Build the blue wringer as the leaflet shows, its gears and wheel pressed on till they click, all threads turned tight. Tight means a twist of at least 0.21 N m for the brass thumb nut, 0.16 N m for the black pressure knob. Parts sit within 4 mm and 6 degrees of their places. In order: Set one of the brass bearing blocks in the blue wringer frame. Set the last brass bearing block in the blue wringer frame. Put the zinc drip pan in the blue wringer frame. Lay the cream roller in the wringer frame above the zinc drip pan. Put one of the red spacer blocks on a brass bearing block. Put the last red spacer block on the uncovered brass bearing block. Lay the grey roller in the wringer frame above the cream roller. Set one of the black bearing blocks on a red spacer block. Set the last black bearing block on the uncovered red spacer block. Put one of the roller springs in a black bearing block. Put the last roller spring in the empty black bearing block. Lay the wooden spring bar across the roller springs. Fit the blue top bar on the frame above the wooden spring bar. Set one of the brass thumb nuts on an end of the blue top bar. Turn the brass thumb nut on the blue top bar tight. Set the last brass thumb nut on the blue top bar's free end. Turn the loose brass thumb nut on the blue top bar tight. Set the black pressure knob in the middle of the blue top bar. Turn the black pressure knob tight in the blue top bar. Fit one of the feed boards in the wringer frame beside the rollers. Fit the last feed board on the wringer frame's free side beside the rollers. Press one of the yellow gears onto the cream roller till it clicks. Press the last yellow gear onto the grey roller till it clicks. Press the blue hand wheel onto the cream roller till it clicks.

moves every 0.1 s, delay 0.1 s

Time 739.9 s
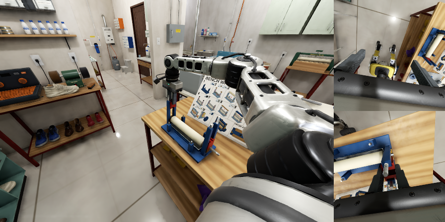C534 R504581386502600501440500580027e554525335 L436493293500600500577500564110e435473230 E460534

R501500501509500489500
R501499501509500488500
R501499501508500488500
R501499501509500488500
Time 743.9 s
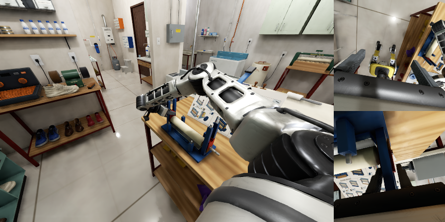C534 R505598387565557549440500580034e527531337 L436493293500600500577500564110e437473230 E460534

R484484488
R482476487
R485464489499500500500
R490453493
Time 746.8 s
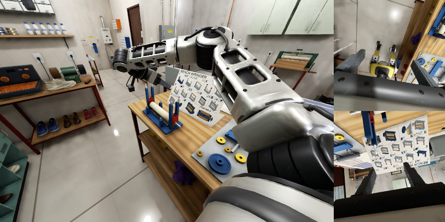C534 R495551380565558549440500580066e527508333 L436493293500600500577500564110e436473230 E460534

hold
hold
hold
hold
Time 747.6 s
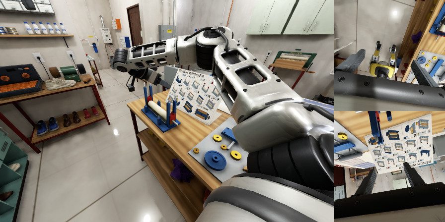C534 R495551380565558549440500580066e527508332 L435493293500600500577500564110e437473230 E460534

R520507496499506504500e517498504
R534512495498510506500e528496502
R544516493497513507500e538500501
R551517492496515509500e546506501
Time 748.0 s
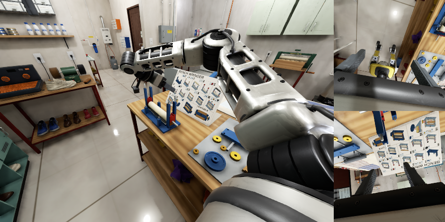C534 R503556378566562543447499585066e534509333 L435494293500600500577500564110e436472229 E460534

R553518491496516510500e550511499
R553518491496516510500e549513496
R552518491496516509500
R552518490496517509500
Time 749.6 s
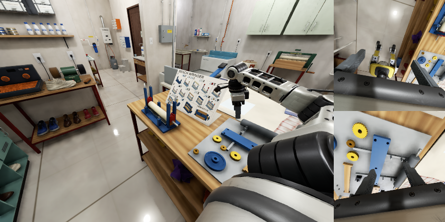C534 R591586364527596489539499592066e600543303 L435494293500600500577500564110e436472229 E460534

R550517495506516508500
R551516495506516508500
R551517495506516508500
R548516496506515507500
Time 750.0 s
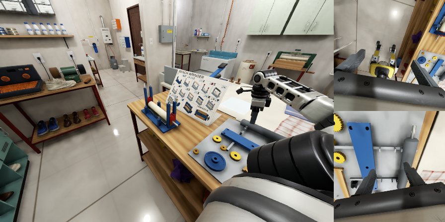C534 R612593362512599492560499580066e605546295 L435494293500600500577500564110e436472229 E460534

R544514497506514507500
R534511498504511505500
R522507499503507503500
R510503500502503501500
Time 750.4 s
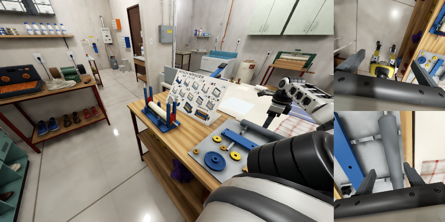C534 R631599360501600498575500566066e605547294 L435494293500600500577500564110e436472229 E460534

R503501501501501500500
hold
hold
hold
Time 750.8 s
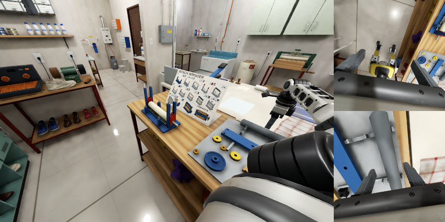C534 R634600360500600500577500564066e605547294 L435494293500600500577500564110e436472229 E460534

hold
R500506500
R500513501
R501517501
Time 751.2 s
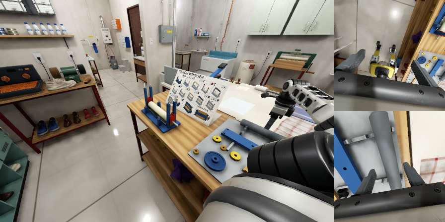C534 R634602360500600500577500564066e605548294 L435494293500600500577500564110e436472229 E460534

R500518501e498507503
R500518500e498508502
R500517500
R500515500
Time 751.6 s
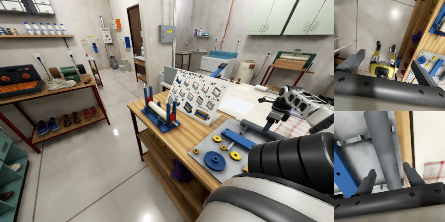C534 R634609361500600500577500564066e604550295 L435494293500600500577500564110e436472229 E460534

R500513500
R500510500
R500508500
R500505500
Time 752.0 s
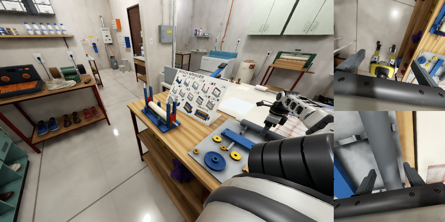C534 R634615361500600500577500564066e603551296 L436494293500600500577500564110e436472229 E460534

hold
hold
hold
R500500500499500500492
hold
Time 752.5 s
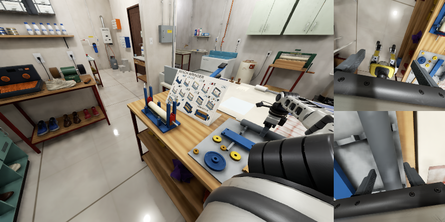C534 R634616361500600500577500564066e603552296 L435494293500600500577500564110e436472229 E460534

hold
hold
hold
R500500500500500500492
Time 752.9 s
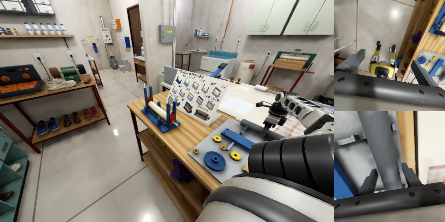C534 R634615361500600499577501564058e602551297 L435494293500600500577500564110e436472229 E460534

hold
R500500500500500500492
hold
R500500500500500500492
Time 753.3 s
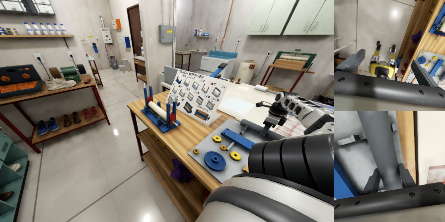C534 R634615361500600499577501564044e603552297 L435494293500600500577500564110e436472229 E460534

hold
hold
R500495500
R500487500
R499474501
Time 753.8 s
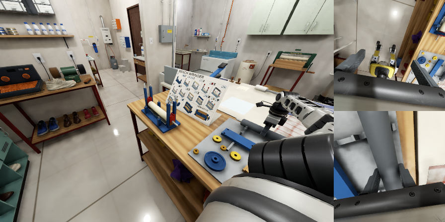C534 R634615360500600499577501564043e602551296 L435494293500600500577500564110e436472229 E460534

R499460500
R492451502
R479451504
R466457507
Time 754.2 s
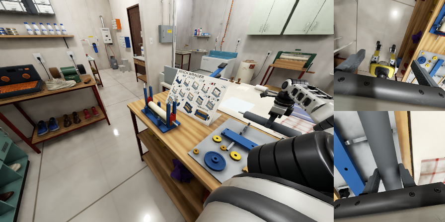C534 R631598361500600499577501564043e604548295 L435494293500600500577500564110e436472229 E460534

R457464508e499501501
R452467510500500500500e497500505
R451468510501501500500e498492507
R450469510e496490511
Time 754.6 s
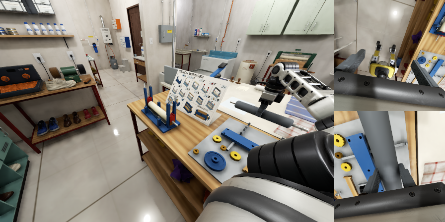C534 R613583365501600500577500564043e604546295 L435494293500600500577500564110e436472229 E460534

R450470510e493491515
R450469510500500501500e490492520
R451469510
R451471510
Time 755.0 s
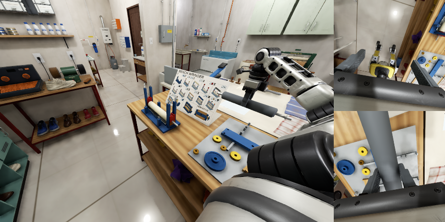C534 R593571369500600500578500563043e602542301 L435494293500600500577500564110e436472229 E460534

R449473510500500500500
R447478510500501500500
R445483510
R445489511
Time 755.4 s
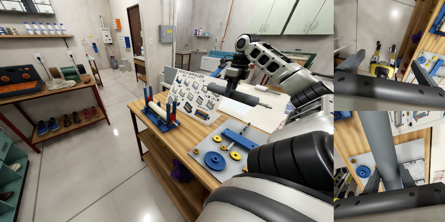C534 R571561373500600500578500562043e596536310 L436494293500600500577500564110e436472229 E460534

R445493511
R444496511500501500500
R444497511
R444498511e469483520
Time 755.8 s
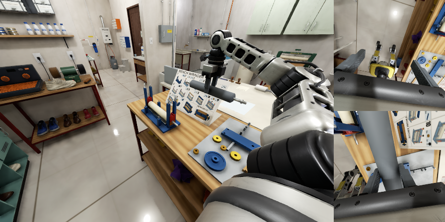C534 R547559378501600499579500561043e586530320 L436494293500600500577500564110e436472229 E460534

R444498511
R444496511
R444497511500501501500
R446497511
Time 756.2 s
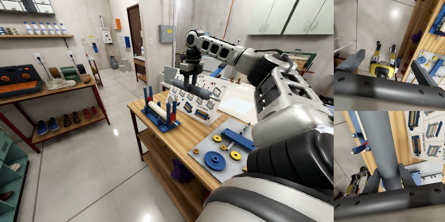C534 R523559383500600499579500561043e571523329 L436494293500600500577500564110e436472229 E460534

R448498511
R456498509501500500500
R468497506
R482497503
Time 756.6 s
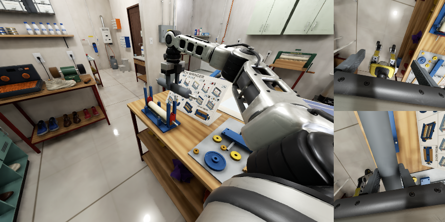C534 R503559387500600499580500560043e552520335 L436494293500600500577500564110e436472229 E460534

hold
hold
hold
hold
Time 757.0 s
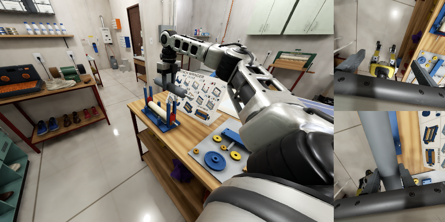C534 R500559388500600500580500560043e547520336 L436494293500600500577500564110e436472229 E460534

hold
R500497499
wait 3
B505500500
B517500500
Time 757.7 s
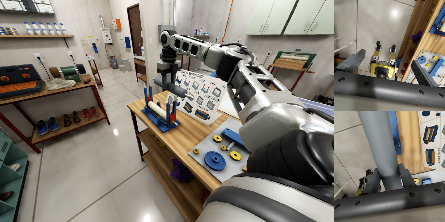C534 R500559388500600500580500560043e547519336 L435494293500600500577500564110e436472229 E460534

B533500500
B545500501
B549500501
B544500501
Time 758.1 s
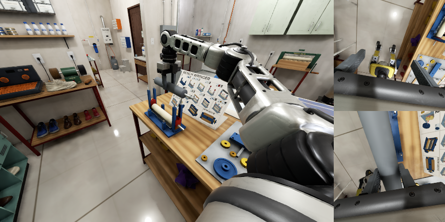C534 R500559388500600500580500560043e549519333 L435494293500600500577500564110e438472227 E460534

B530500500
hold
hold
hold
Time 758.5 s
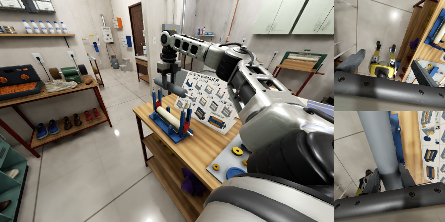C534 R500559387500600499580500560043e548519335 L435494293500600500577500564110e436472229 E460534

hold
hold
hold
hold
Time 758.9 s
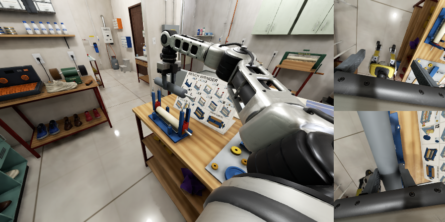C534 R500559388500600500580500560043e547519335 L436494293500600500577500564110e436472229 E460534

hold
hold
hold
R500499499
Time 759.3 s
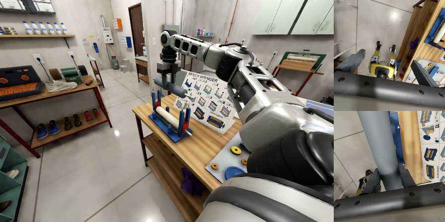C534 R500559388500600500580500560043e547519336 L435494293500600500577500564110e436472229 E460534

R500506500
R500514501
R500520502500501500500
R499523501
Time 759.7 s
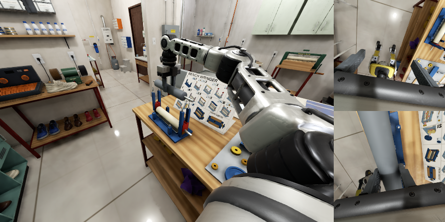C534 R500564388500600500580500560043e548521336 L435494293500600500577500564110e436472229 E460534

R499524500
R500523499
R500520500
R500518500
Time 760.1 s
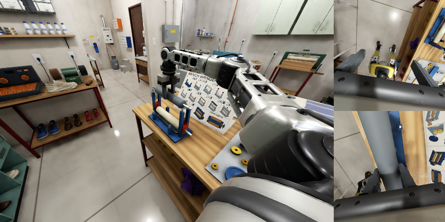C534 R499575388500600500580500560043e549526336 L435494293500600500577500564110e436472229 E460534

R500516499
R500517499
R500521499e503506499
R500526500e502507499
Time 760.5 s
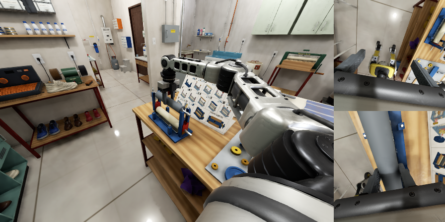C534 R499583388500600500580500560043e550529337 L435494293500600500577500564110e436472229 E460534

R500525500e500508500
R500520500e499506500
R500512499e499505501
R500508499e501504499
